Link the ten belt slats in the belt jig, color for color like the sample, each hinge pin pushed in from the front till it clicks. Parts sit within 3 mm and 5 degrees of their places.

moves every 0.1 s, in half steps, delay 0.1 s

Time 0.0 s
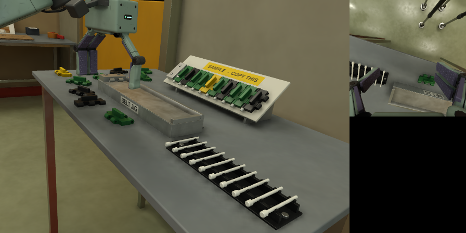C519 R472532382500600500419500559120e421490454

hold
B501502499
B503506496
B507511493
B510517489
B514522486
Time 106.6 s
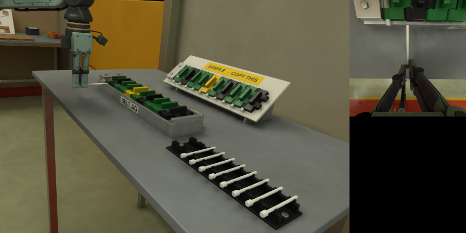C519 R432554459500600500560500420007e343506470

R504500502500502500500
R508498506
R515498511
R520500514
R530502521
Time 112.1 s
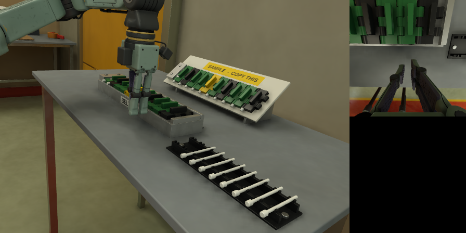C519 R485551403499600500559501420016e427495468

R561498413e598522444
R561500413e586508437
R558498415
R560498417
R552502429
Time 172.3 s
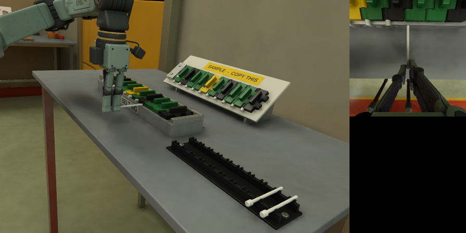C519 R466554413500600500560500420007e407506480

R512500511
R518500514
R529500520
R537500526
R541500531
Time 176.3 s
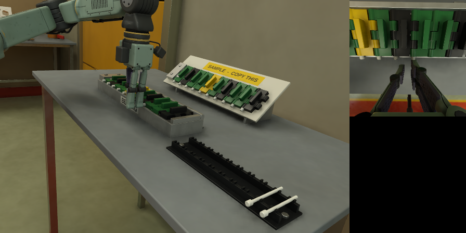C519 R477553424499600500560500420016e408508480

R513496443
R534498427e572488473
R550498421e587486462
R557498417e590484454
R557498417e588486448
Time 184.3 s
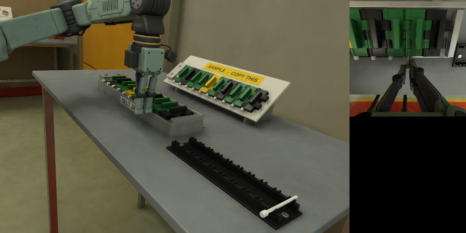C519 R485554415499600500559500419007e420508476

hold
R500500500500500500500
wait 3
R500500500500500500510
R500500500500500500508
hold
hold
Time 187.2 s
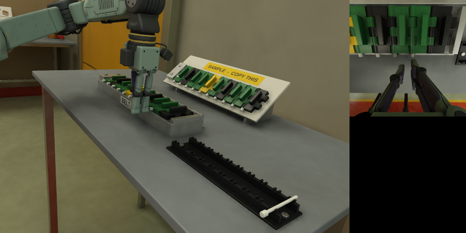C519 R483553413500600500559500419016e420506476

R543498419e580492460
R556498412
R562496410
R562496410
R563498409
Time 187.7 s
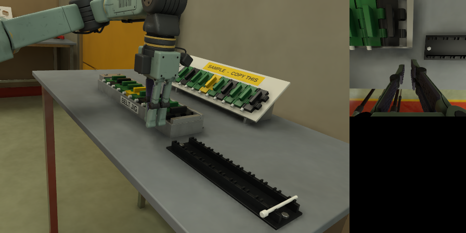C519 R495552392499600501559501419016e438503464

R562498410
R563498409
R563498409
R562498410e559506413
R563498411
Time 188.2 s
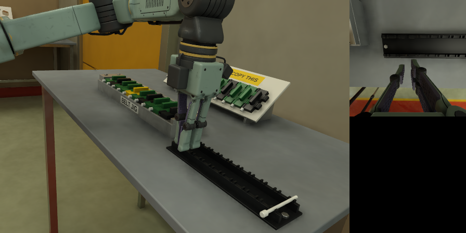C519 R514552364499600501559501419016e462502437

R564498410
R563498409
R562498410
R560498414
R557502422
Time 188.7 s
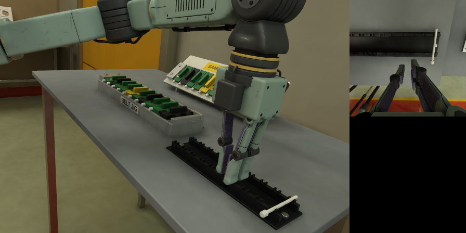C519 R531551340499600501559501419016e473503406

R544508439
R527516465
R514522485
R506514497
R501504499499498499500
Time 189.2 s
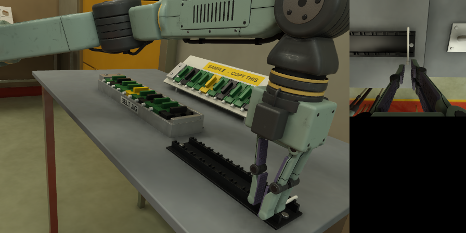C519 R538555331499600501559501419016e474506393

R500500500
hold
R501502501
R500510500500502500500
R500520500
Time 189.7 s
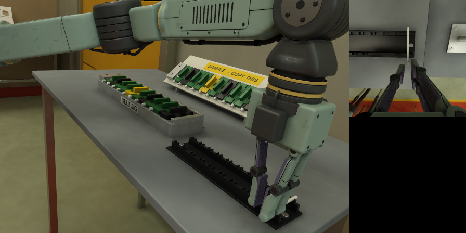C519 R538555330500600500560500420016e474506394

R500522500
R500518500
hold
hold
R501500501500500500484
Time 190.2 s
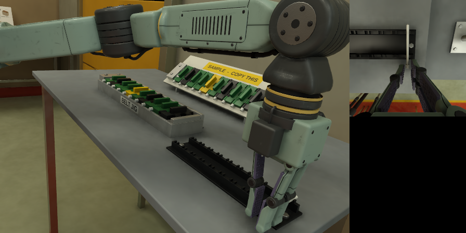C519 R538559330500600500559500419016e475508394

hold
R500500500
hold
hold
hold
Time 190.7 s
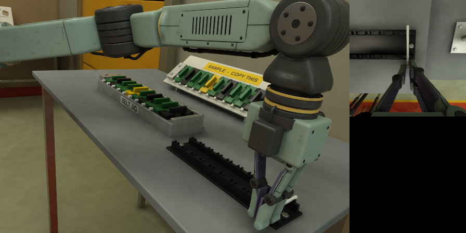C519 R538559331500600500559500419007e475508394

R500498500
R497486500
R490472498
R469464501
R444466510
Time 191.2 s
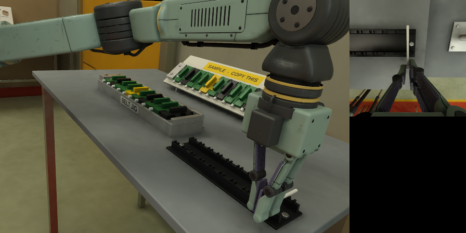C519 R534554330500600500559500419007e474505396

R428476527
R421488547
R427498565
R436502576e473498599
R440504580e469504595
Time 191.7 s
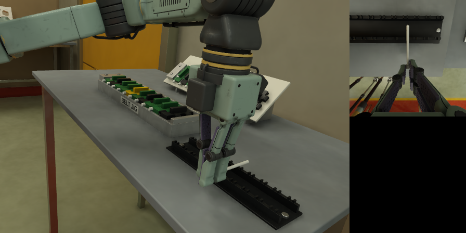C519 R515551344501600500559499419007e469501421

R439506584
R440504583
R440504583
R440504580
R439506582
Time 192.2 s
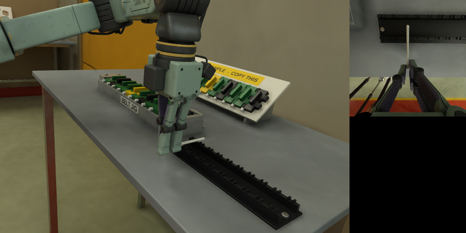C519 R499552366501600500559499419007e456500446

R440506583e438510577
R442504582e435516574
R442504582
R443504578
R452504567
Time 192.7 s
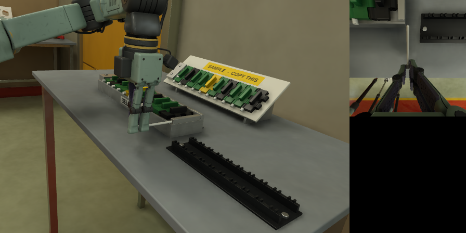C519 R483553388501600500559499419007e437503465

R462504553
R477502537
R489502523
R495500512
R498500504
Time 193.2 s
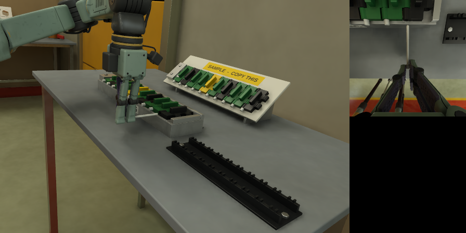C519 R477554397500600500559500419007e428505471

hold
hold
R505500503
R509500508
R514502509
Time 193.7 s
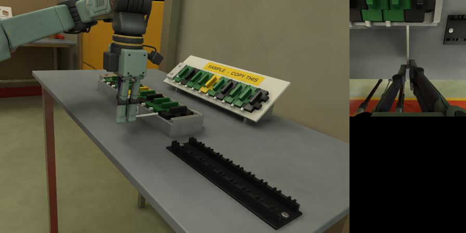C519 R478554398500600500559500419007e427505472

R518502514
R527500521
R535500527e504512502
R541500531
R544500531
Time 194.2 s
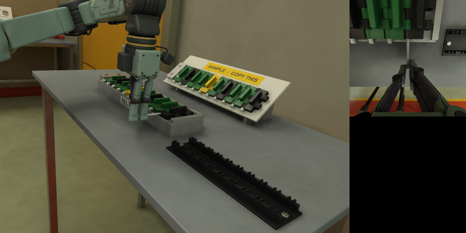C519 R486554404499600500559500419007e428507472

R535500525
R527500521
R516500512
hold
hold
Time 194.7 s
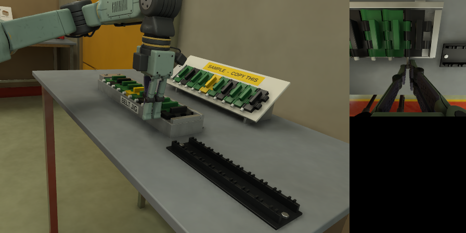C519 R491554408499600500559500419007e429508471

hold
R500500500500500500500
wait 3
R500500500500500500510
R500500500500500500508
hold
hold
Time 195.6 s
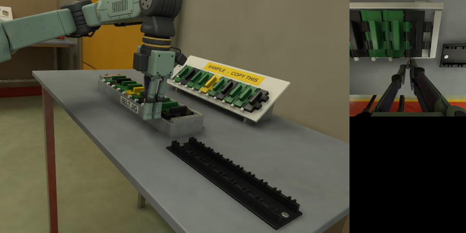C519 R491554408499600500559500419015e429508472

R495500497
R485500489500500497500
R478498485
R475498484
R478500490
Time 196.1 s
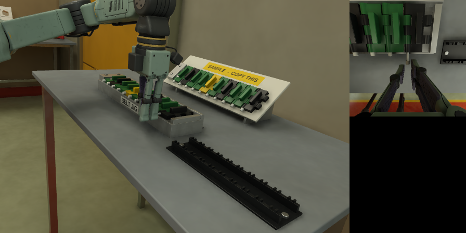C519 R488554406500600500559500419016e428507472

R481502503
R488500514
R501500516
R512500513
R520500514
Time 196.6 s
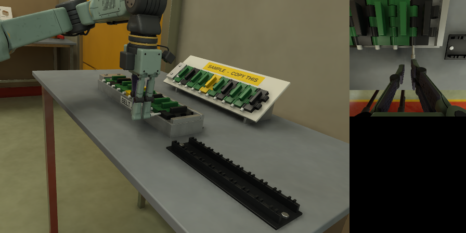C519 R485554407500600500559500419016e425508474

R526500517
R527502518
R523500517501498499500
R515500511
hold
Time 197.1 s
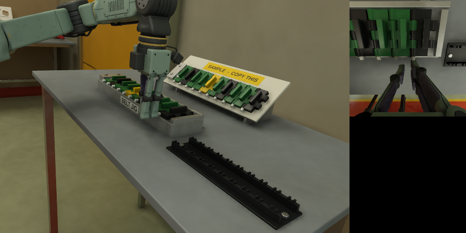C519 R489554410499600499559500419015e426508473

hold
R499496499
R486488491
R476468482
R474444480500500500540
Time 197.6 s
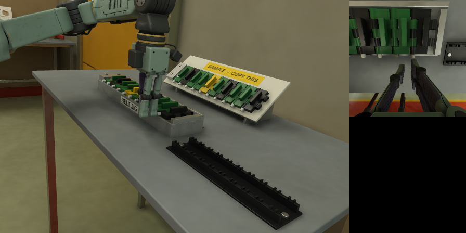C519 R486550408500600500559500419016e425505473

R482424486500500500540e499466490
R491416492500500500540e501462486
R493422495500500500537e501464486
R495436497e499470487
R499456499e502480490
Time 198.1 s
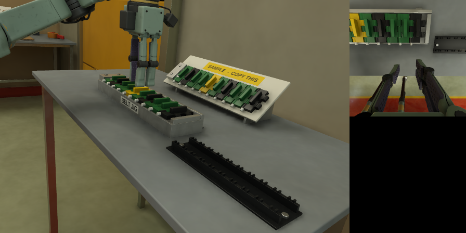C519 R483531406501600500559499419044e425497470

R499474499
hold
R500498500
hold
hold
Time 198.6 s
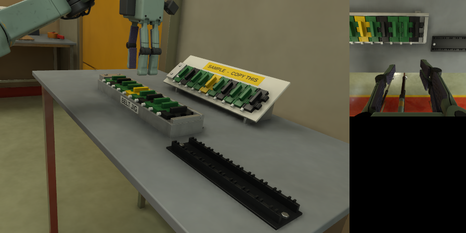C519 R483526406500600500559500419060e425494469

hold
hold
hold
hold
hold
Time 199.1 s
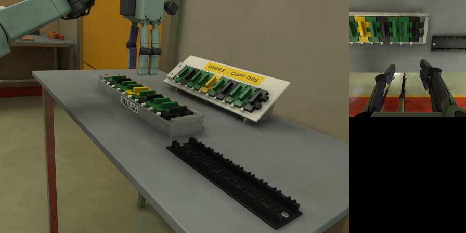C519 R483526406500600500559500419060e425494469

done
